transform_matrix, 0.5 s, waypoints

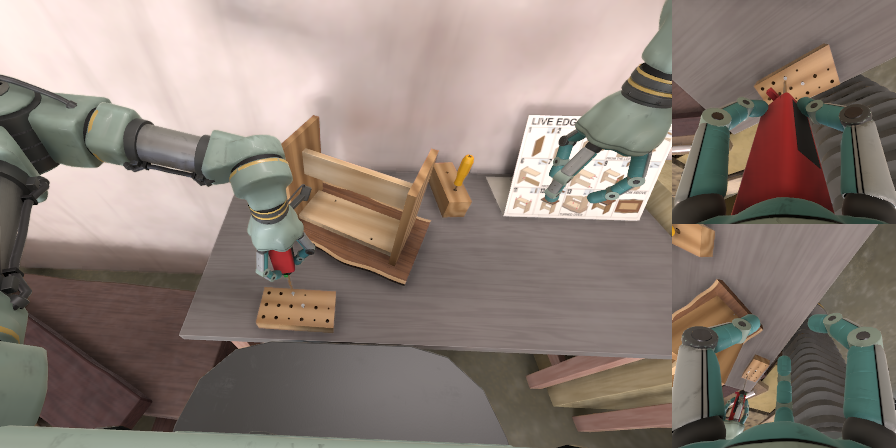R 453 -373 1217, 0 0 -100, -100 0 0, 60, tips 0 -38 147, 33 19 146, -32 19 146. L 398 116 1053, 2 0 -100, -1 -100 0, 39, tips 0 24 145, 19 -17 146, -31 -9 146. Base. Head 2 50. Camera 104 1 1528, 63 2 -77, 3 -100 0
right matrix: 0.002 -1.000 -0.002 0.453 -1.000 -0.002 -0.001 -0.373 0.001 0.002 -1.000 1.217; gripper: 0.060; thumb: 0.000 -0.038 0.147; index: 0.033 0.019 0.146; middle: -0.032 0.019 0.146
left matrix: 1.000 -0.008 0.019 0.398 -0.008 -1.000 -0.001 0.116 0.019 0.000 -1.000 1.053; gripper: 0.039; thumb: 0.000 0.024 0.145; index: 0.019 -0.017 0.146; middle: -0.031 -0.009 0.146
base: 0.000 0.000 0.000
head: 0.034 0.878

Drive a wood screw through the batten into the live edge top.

right thumb: 0.000 -0.038 0.146; index: 0.034 0.020 0.147; middle: -0.033 0.019 0.146
left matrix: 1.000 -0.011 0.019 0.398 -0.011 -1.000 -0.006 0.116 0.019 0.006 -1.000 1.049; gripper: 0.024; thumb: -0.001 -0.008 0.125; index: -0.019 0.005 0.115; middle: 0.016 0.013 0.112
